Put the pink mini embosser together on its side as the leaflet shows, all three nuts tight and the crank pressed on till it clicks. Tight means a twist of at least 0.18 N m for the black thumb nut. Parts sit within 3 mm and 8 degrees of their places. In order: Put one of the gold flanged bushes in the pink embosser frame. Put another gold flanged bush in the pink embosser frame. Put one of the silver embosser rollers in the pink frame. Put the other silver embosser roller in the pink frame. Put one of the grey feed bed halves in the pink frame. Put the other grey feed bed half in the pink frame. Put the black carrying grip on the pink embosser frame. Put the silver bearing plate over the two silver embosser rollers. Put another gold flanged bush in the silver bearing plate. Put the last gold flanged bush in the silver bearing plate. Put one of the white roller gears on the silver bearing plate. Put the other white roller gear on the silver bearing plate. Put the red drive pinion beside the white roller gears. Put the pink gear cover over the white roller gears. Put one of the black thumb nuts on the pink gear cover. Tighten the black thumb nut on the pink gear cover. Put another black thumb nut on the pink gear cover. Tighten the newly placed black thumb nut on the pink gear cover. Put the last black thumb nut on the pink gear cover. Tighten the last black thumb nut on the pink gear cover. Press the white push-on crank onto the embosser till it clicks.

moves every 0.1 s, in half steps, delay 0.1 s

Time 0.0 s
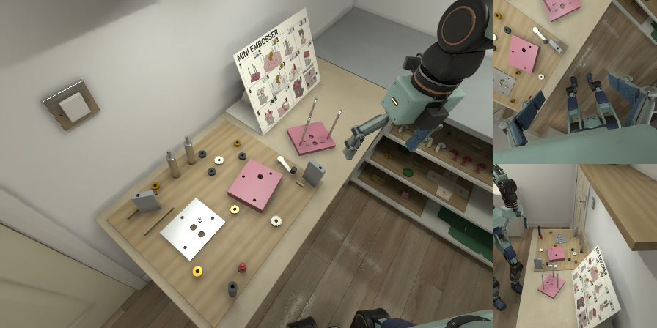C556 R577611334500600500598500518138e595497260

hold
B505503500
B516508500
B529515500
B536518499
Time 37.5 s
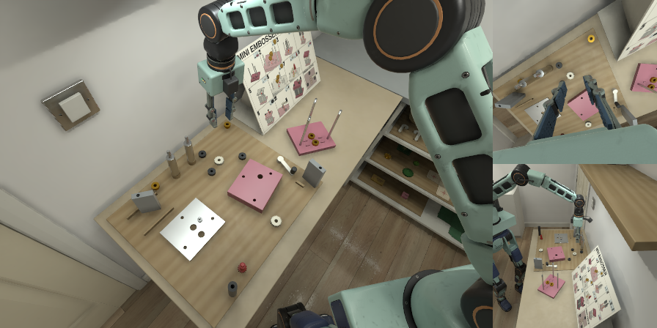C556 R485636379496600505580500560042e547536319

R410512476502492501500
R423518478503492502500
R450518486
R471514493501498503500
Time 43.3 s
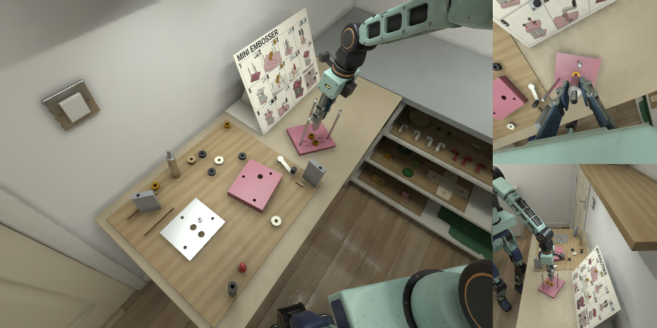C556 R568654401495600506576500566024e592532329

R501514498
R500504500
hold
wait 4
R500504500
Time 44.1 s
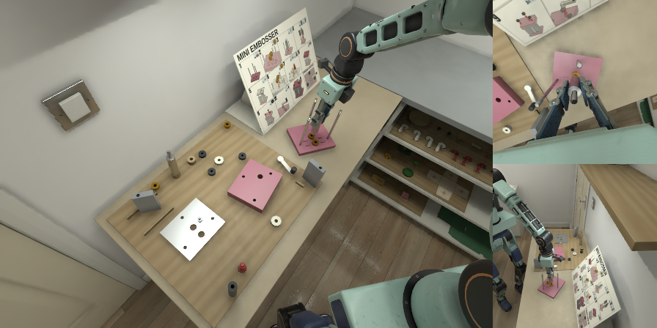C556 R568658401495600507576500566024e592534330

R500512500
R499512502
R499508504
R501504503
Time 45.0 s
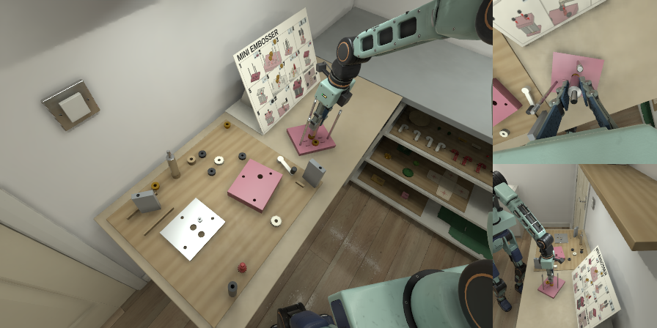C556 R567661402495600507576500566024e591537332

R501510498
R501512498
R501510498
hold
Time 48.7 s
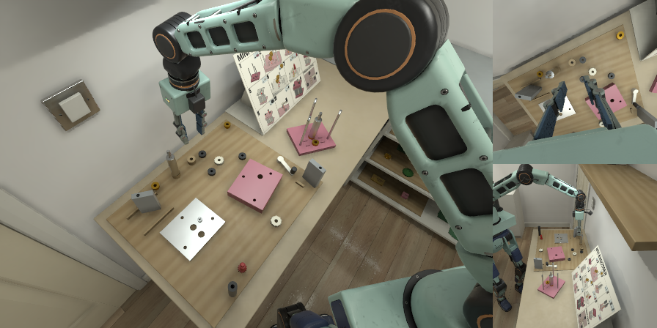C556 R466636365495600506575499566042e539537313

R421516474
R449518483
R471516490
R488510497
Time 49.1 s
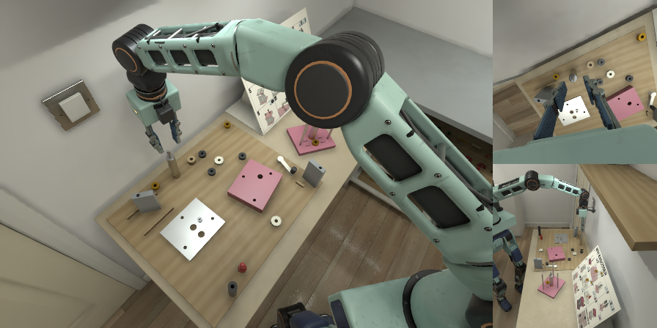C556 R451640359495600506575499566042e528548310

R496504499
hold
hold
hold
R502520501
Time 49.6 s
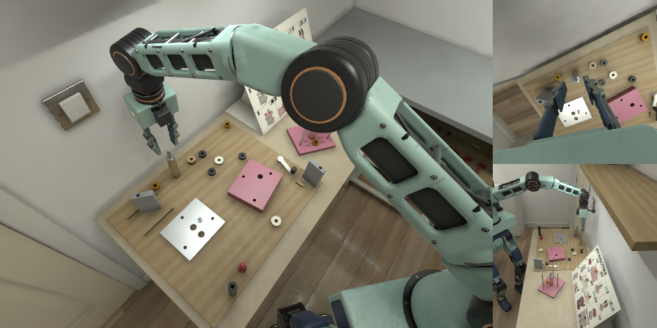C556 R450641359495600507575500566042e526550310

R503544499
R501568498
R500578500
R500574500
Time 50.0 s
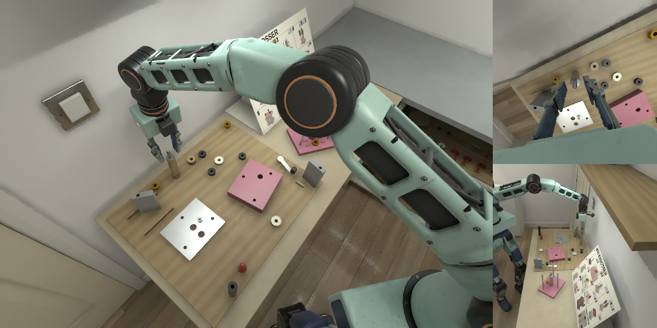C556 R450651359495600506575500566042e526553311

R500560500501500503500
R500540500
R501526498
R500512500
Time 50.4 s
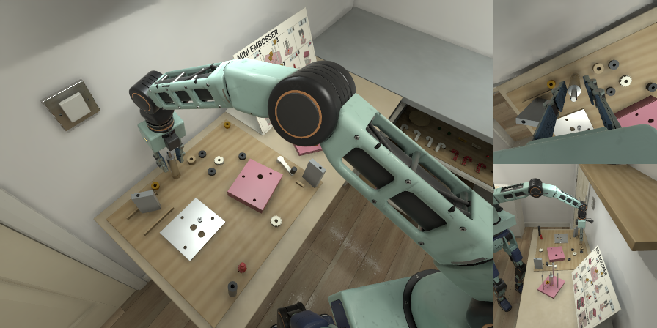C556 R450663359494600507575500566042e524559313

hold
hold
R500500500500500500460
R500500500500500500460
R500500500500498500460
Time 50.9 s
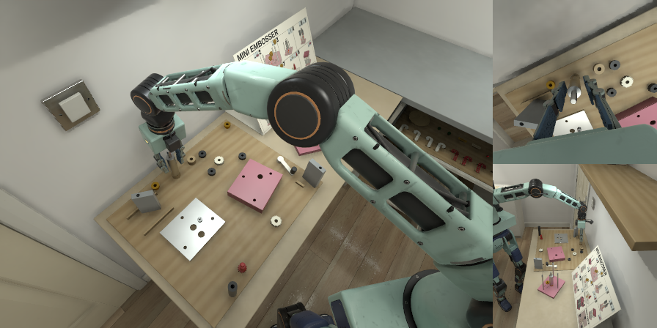C556 R450664359494600507575500566040e524560313

R500500500500498500465
hold
hold
hold
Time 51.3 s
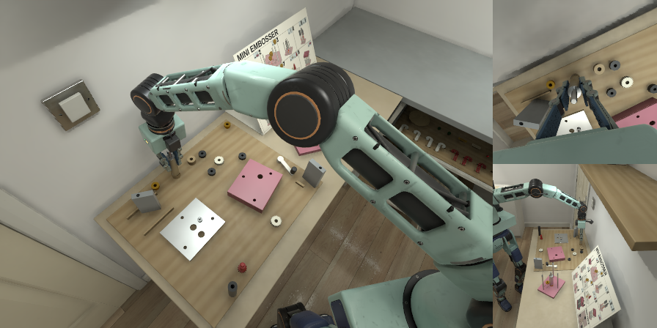C556 R450664359494600507574500567024e524560313

hold
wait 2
R502474501500502500500
R508450503
R532442509500504500500e532448507
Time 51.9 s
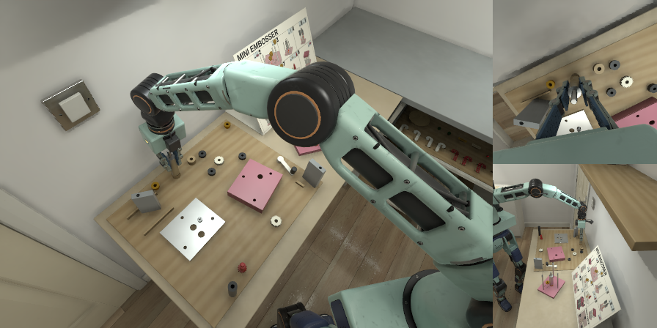C556 R450663359494600507575500566024e524559313

R559450516500506500500
R581456523498508499500
R594458524498510499500
R600462526498510499500
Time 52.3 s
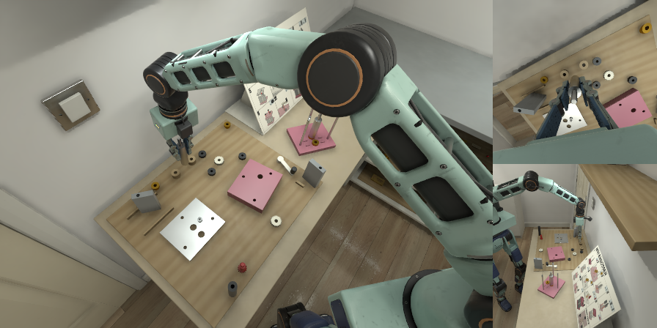C556 R462652362494600507578500563024e533545314

R600462526498510499500
R599464528499512497500
R599464528501512498500
R600462526498512499500
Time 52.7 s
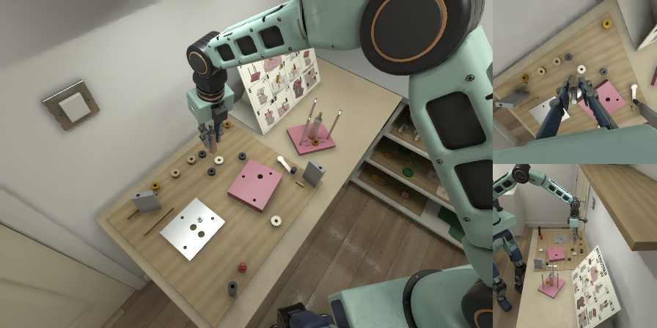C556 R484644369494600507583500556024e547532315

R600462526498510499500
R599464528498510499500
R599464528500512500500
R602462527501512498500
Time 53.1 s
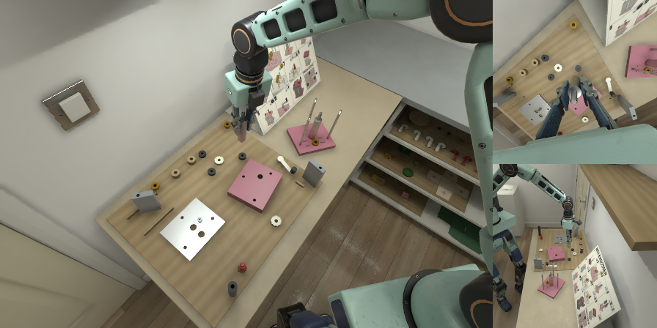C556 R506637375495600508587501549024e560522314

R600462526499510497500
R599464528498510499500
R599464528500510500500
R602462527501512498500
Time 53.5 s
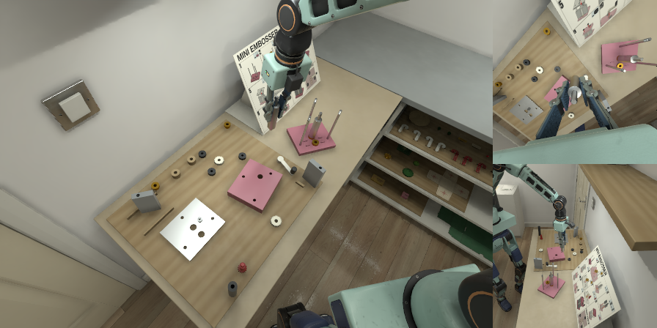C556 R528629381496600508591500542024e571516312

R600464526501512498500
R599470528500510500500
R598478527500510500500
R584498522498510499500
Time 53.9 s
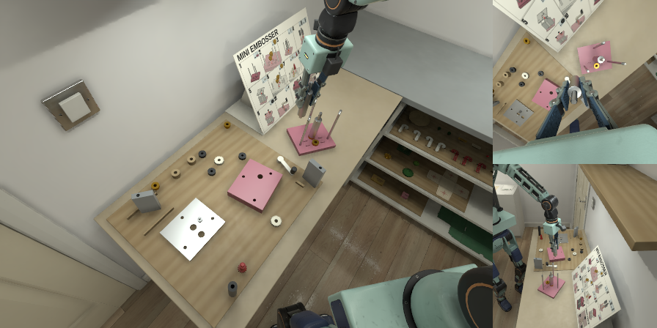C556 R549622388496600509594500534024e581513309

R565524517500508500500e528510516
R552556516501506498500e523520527
R544582510501504498500
R530598506500504500500
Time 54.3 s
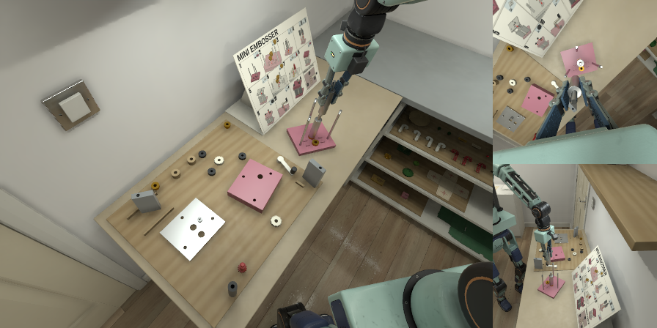C556 R565627392497600509596500528024e587515312

R518602505
R509594501
R501580498
R498552499
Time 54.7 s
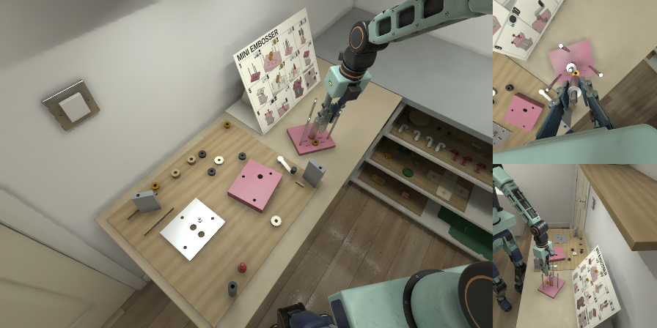C556 R570649394497600508596500527024e588524322

R500530500
R501512498
R501504498
hold
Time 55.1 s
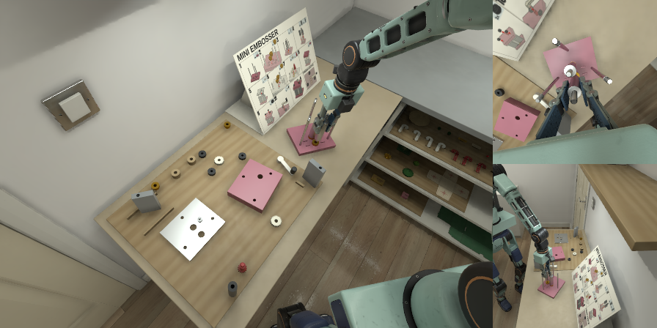C556 R570658394497600509596500527024e587528326

R500498500
hold
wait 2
R500504500
R499510502
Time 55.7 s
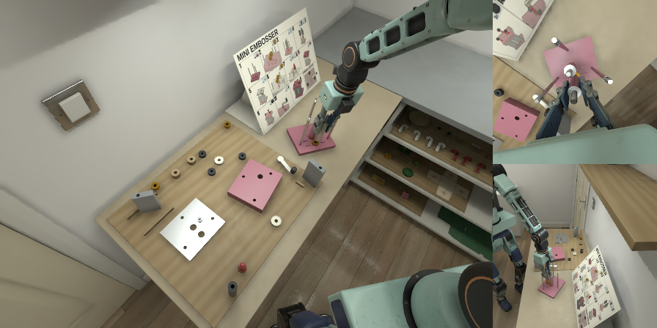C556 R570658394497600509596500527024e587528326

R499512504
R501508506
R501504503
R500504500
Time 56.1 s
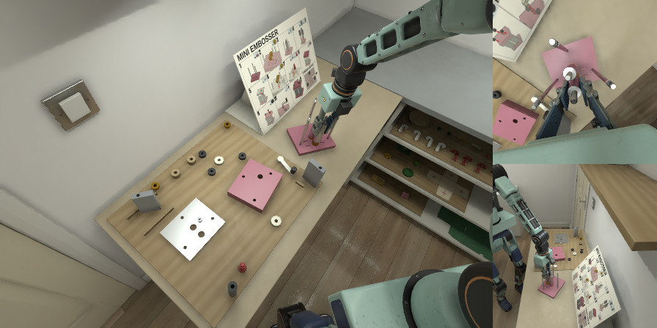C556 R570661394497600509596500527024e587530327

hold
hold
hold
R500504500
R500510500
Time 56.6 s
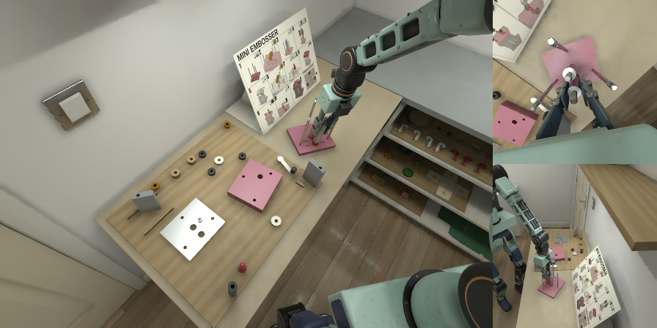C556 R570662394497600509596500527024e587531328

R500512500
R500508500
hold
hold
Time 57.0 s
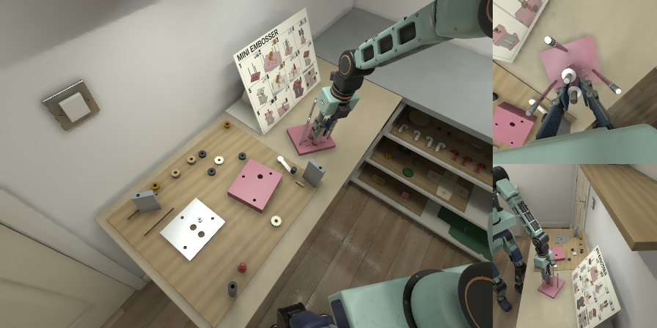C556 R570664394497600509596500527024e587532329

hold
R499500497500500500512
hold
hold
R500500500
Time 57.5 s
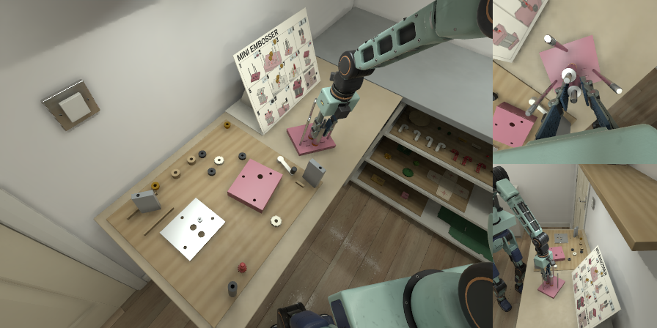C556 R570664394497600509596500527032e587532329

hold
hold
R500474500
R500442500
R501414496
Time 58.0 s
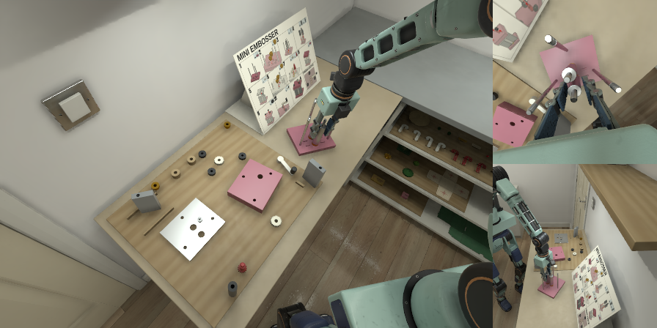C556 R570662394497600509596500527036e587531328

R499406487498496499497
R493418471497490498500
R487444451497484498500
R482478426495476497500
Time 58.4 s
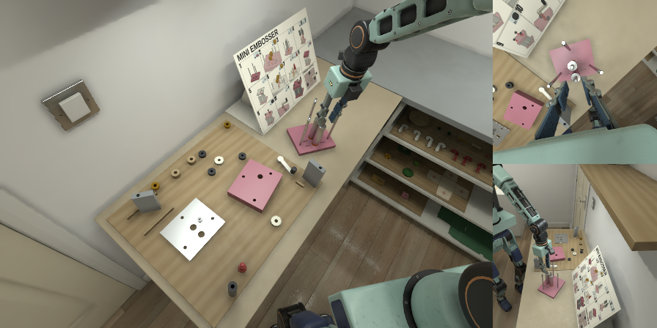C556 R569644391498600508595500530033e588520319

R479506409493470496500
R476524402492468497500
R476532402492468497500
R480532412494472498500
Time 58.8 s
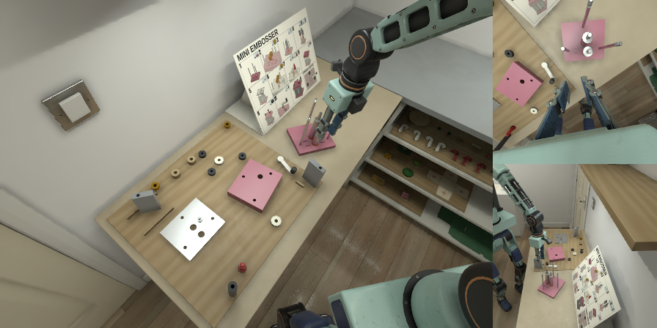C556 R565643373499600505587499549033e587513310

R481528427494476498500
R488520449496482499500
R493514467497490501500
R497506483497496501500
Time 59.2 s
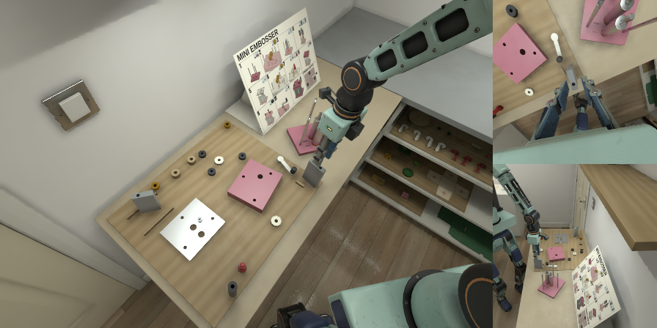C556 R562649357500600501577499564033e585511307

hold
hold
hold
hold
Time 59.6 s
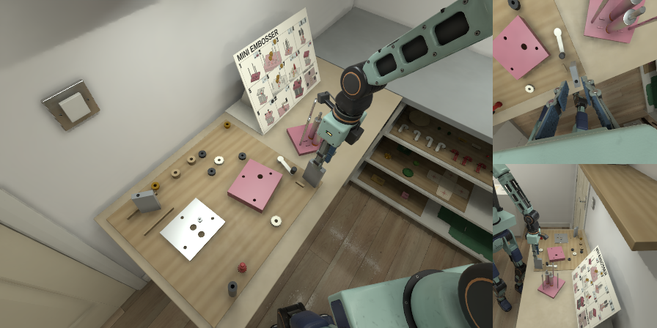C556 R561650354500600500575500566033e585511307

R502514501500502500500
R503530502500506500500
R503538502
R502536501
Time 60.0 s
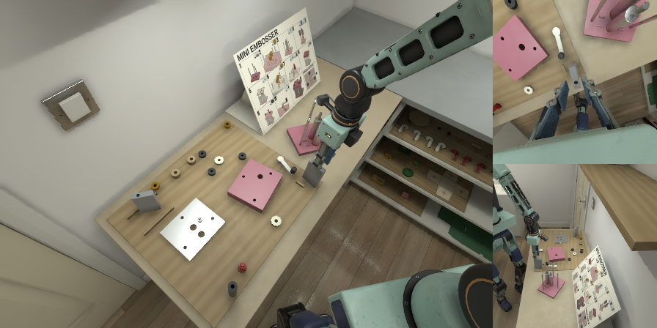C556 R561653355500600500577500564033e585512309

R500528500
R500518500
R500508500
hold
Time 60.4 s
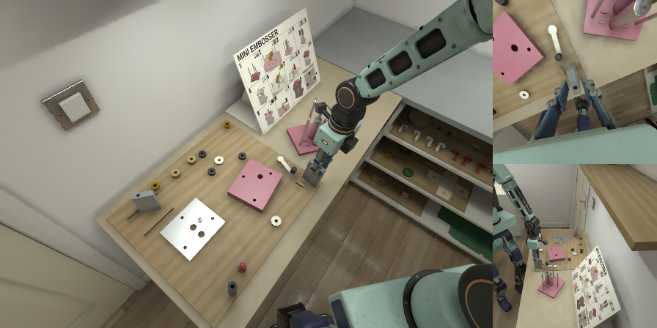C556 R562659355500600500577500564033e583516313

hold
R500500500500500500467
hold
hold
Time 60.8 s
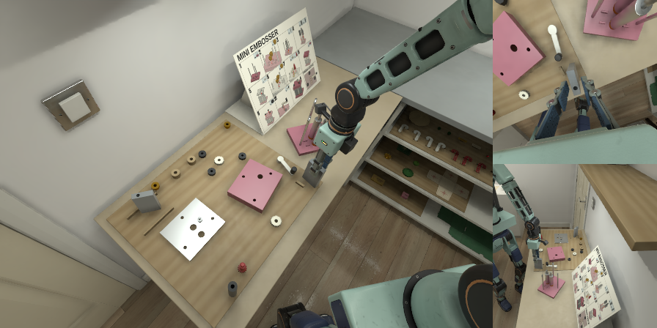C556 R562660355500600500577500564028e583516313

hold
hold
hold
hold
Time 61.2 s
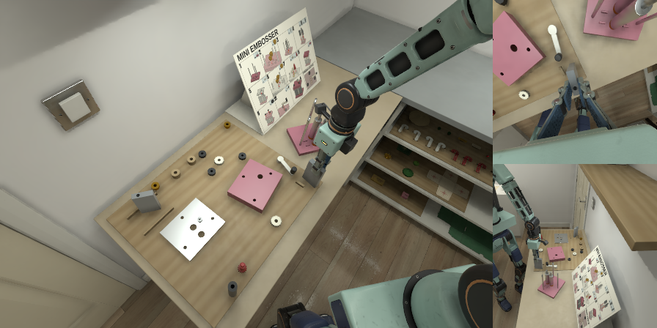C556 R562660355500600500577500564015e583516313

hold
R504472505501496498500
R507444514501490498500
R516424534500476500500
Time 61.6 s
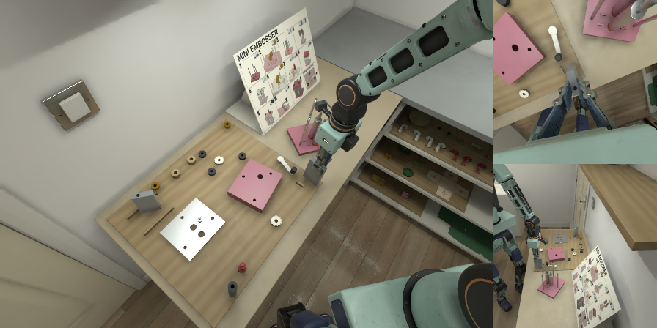C556 R562656356500600501576499565015e584515312

R524420554499460502500
R531422569499450502500
R535424574500446500500
R534428575500444500500
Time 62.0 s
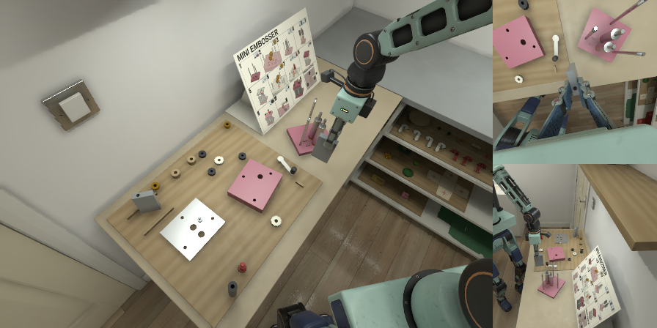C556 R568639368500600500552500585015e592511307

R534428575500444500500
R535428577500444500500
R537430575500446500500
R535438574500446500500
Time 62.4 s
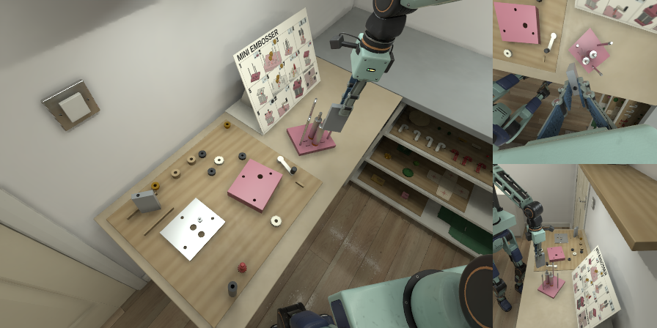C556 R575622384500600500512500599015e599513309

R530452570500448500500
R528482559503456499500
R519512544503468499500e519534532
R509524526501482498500
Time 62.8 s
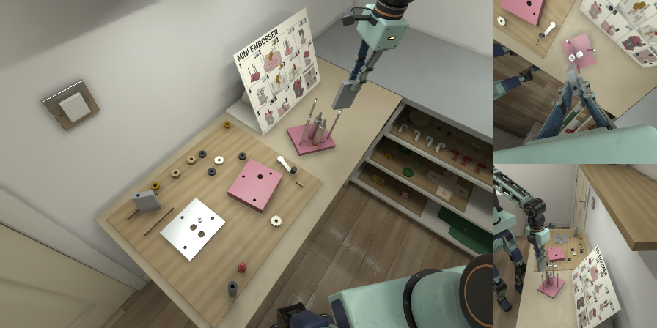C556 R581615398500600500477500597015e603519316

R505524511500492500500
R501514503
R502506501
R500502500
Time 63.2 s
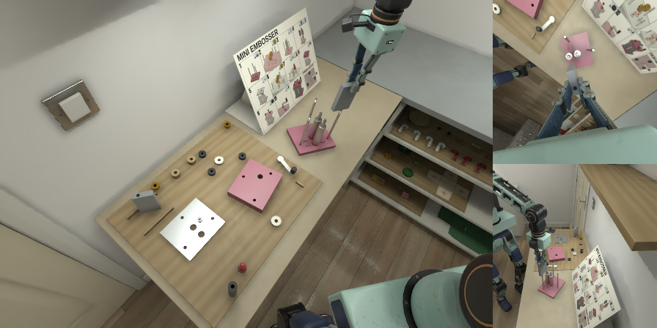C556 R582619400500600500471500596015e605524320

hold
hold
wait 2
R498506499
R498512499
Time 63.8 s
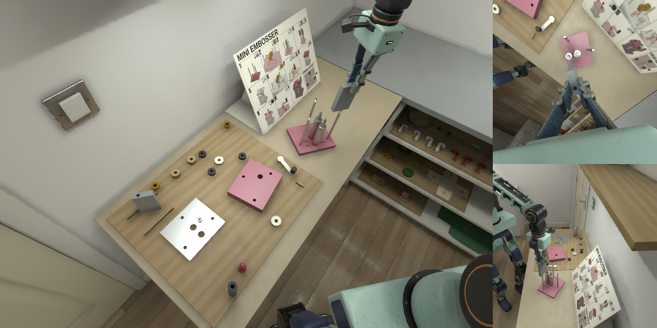C556 R582619400500600500471500596015e605524320

R497514498
R496512499
R497508501
R500506500
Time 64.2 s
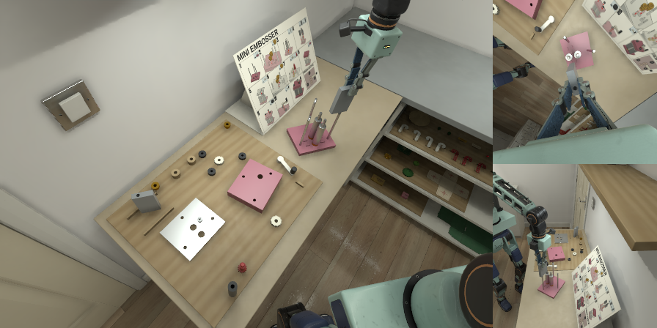C556 R581622400500600500471500596015e605524321

hold
hold
hold
R500526500
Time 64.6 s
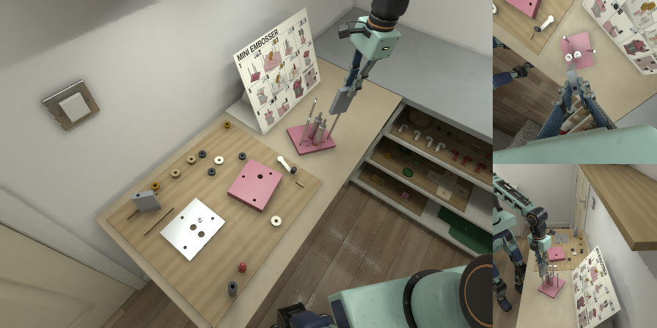C556 R581622400500600500471500596015e605524321

R500554500
R500576500
R500580500
R500586500
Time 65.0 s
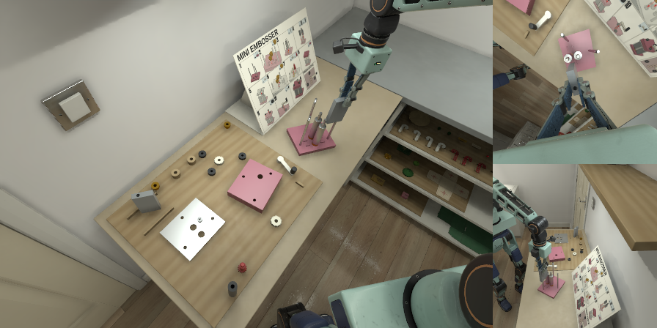C556 R581635400500600499471501596015e605528324

R500584500
R500578500
R500566500
R500546500
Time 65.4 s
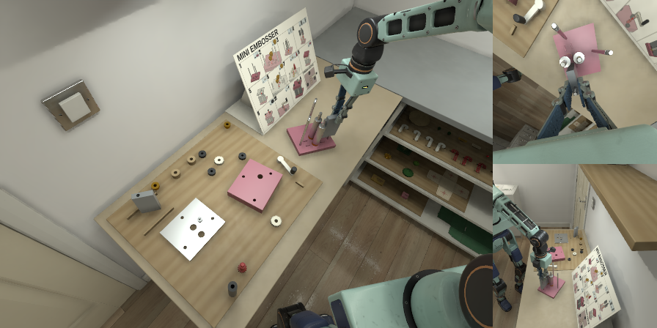C556 R582653400500600499471501596015e605536330

R498526499
R500510500
hold
R500506500
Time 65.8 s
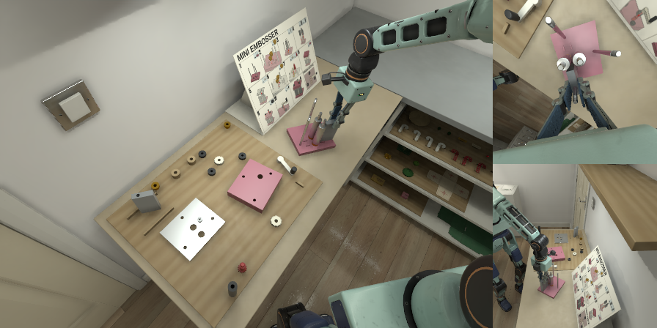C556 R582657400500600500471500596015e605539332

hold
R500506500502500501513
hold
R500504500500500500500
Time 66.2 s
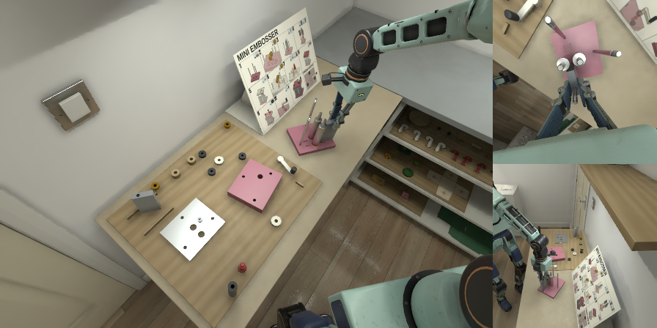C556 R581658400500600500471500596021e605539332

hold
hold
hold
R500472500
R498444499500500500506
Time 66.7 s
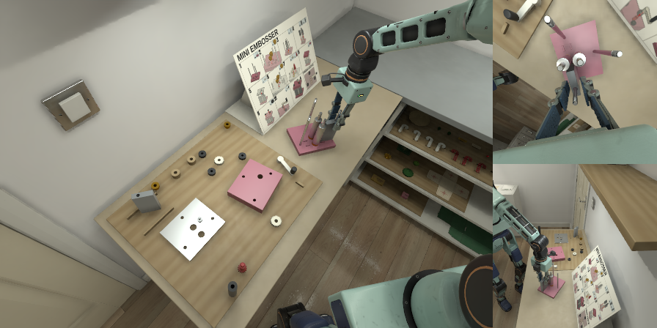C556 R581658400500600500471500596028e605539332

R493418496
R484408492
R467420485
R449442476
